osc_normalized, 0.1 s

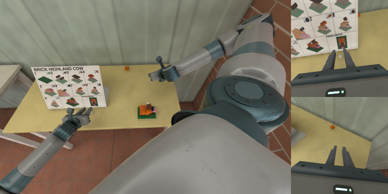R 522 -499 177, 70 -21 -68, -29 -96 0, 24. L 658 -38 68, 61 -53 -59, -66 -75 0, 32. Base. Head -43 55. Camera 107 -51 778, 42 -39 -82, -68 -73 0

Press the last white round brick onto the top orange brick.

[0.000, 0.000, 0.000, 0.000, 0.000, 0.000, 0.62, 0.007, -0.002, -0.025, 0.000, 0.000, 0.000, 0.50, 0.000, 0.000, 0.000, 0.000, 0.000]
